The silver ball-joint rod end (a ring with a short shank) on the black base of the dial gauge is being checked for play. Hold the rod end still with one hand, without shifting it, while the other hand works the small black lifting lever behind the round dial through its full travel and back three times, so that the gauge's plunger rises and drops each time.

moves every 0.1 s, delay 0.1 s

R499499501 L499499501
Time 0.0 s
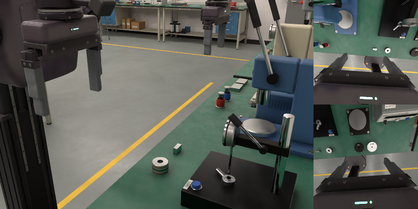C523 R466547363500600500451500413110e391473377 L546552477500600500451500413110e492477531

R498500499499499498500 L498502500499501499500
R496502496497498495493 L497506497498502498492
R494503493495496491500 L496511493496503497500
R492503491493494487495 L495516490495505495495
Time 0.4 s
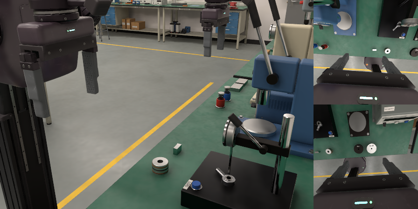C523 R466547361505600497453500412103e388474376 L545554476502600498449499414102e492477533

R492504489493493485500 L495518489494505495500
R493504489493493484496 L495518488493506495495
R494504490493493484500 L496519487493506494500e509517514
R494504491494493484495 L496519488493506494495e511521514
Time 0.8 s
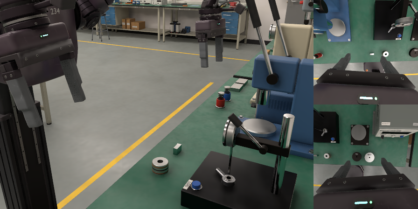C523 R462550356531594488464500407094e366485368 L543563470510599487441496420092e495484542

R495504492494494484500 L496519488493506495500e511523513
R496504494494494483495 L496518488494505495495e511523511
R497504495495494483500 L495518488494505495500
R498504497495494483495 L495518488493506495495
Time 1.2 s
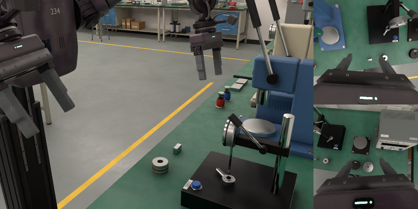C523 R461551353553584484472500404084e353501364 L542570465515596478435494425082e499491547

R500506500495495483500 L496518488493506494500
R503506503496495483496 L496518488493506494495
R507507506496496482500e500579515 L497518488493506495500
R511508511496498482495e498568523 L497518488493506495495
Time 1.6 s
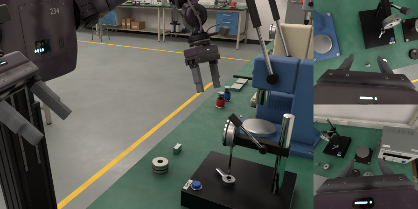C523 R463554353576563485480500402075e346547365 L540580458521592466426492433072e501499551

R517510518496500482500 L496518488494505495500
R525510526496501482495 L496517488494505495495
R531512532497503485500 L497518488493506494500e505518503
R534511535497505488495 L498518488493506494494e506525505
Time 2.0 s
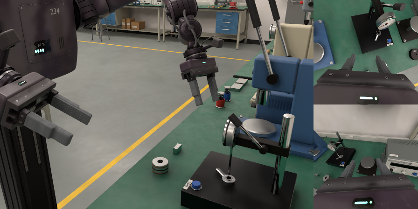C523 R473559363589541480478500402065e346568376 L539588452525586456420492440062e503505552

R536511538497506490500 L498517487493506495500
R537510538498507492496 L497517487493506495495
R534509535499507494500 L497515488494505495500
R529508530499506496500e532532522 L497513489495504495500
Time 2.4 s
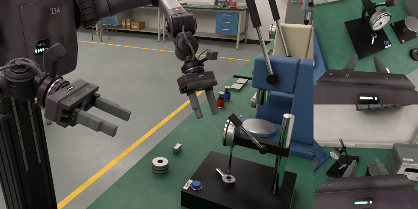C523 R489564378590530470468500405056e356580382 L538595446527579446415493448051e505513553

R526507528499505496495e534530523 L498512490495504496495
R526507528499504497500e540519512 L498512490495505496500
R528508527498505498500e548514508 L499512489495505496500
R530507527498505498495e555514517 L499512487495504496495
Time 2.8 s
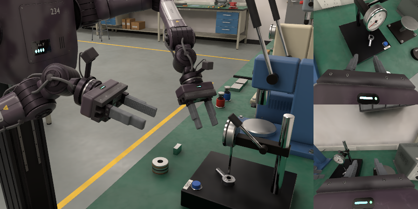C523 R499567389589527464463500407051e368589388 L538600442528574439412495453046e505516552

R533508531499506498500e561512524 L499514486494505495500e504518494
R536507534499506499496 L500514486494506494496e503523496
R539506535499505499500 L501513486494505495500e503521494
R539505534500504499496 L501511486494504496500e504514490
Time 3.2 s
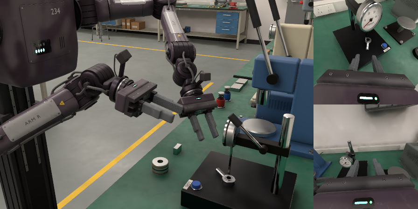C523 R518571404587524456455500411042e400593401 L539608435528566430408498461037e507525549

R535504530500504500500 L501507489496504497500
R530503526500503500500 L500504493498503497500
R523501519
R514500512500501500500 L498500500499500500497
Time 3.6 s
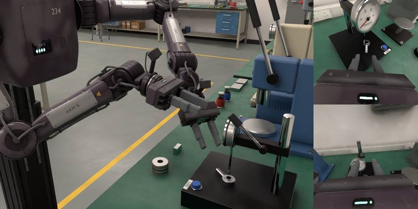C523 R531573415585524452451500413038e413591412 L540610432528562426406500465037e508527547

L498499500499500500497
R499500501500500500497
R498499499501500500497
R499499499501500500497 L499499499501500500497
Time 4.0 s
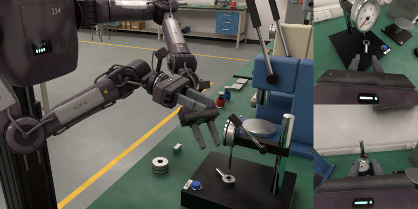C523 R533573417584524452450500413038e417590415 L539610432528561426406500465034e508528547

R499499500
R498499500500500500497
R498499500
hold
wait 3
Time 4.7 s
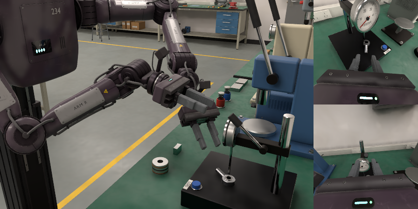C523 R533573417584524452450500413035e417590415 L540610432527562426406500465034e508527547

hold
R497498499 L497498500
hold
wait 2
R503501497 L500503495500499500500
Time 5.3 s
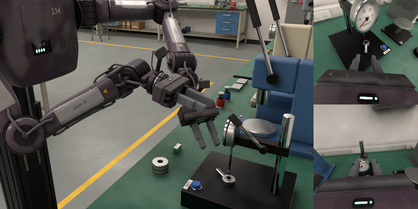C523 R533573417584524452450500413035e417590415 L539610432527562426406500465034e508527547

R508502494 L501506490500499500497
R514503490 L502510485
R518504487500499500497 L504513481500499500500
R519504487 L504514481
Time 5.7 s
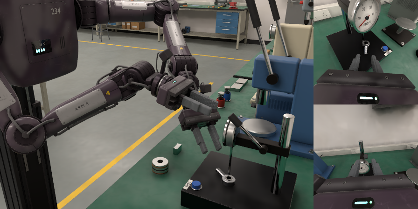C523 R537574415584525452450500413035e418590415 L540613428528562427407500464032e509529543

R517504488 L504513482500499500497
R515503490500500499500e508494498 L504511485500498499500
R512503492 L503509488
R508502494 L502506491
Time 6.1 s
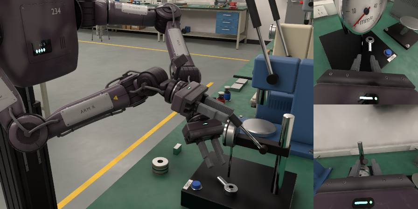C523 R546576410584524452451500413032e421588415 L543619420529562427407500463028e510534534

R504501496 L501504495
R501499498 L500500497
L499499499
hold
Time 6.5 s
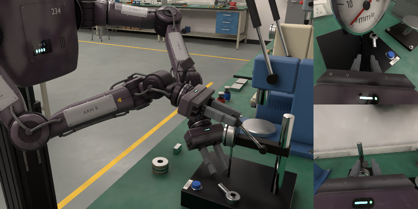C523 R549577408584524452451500413032e422587414 L544621417530562427407500462028e510536530

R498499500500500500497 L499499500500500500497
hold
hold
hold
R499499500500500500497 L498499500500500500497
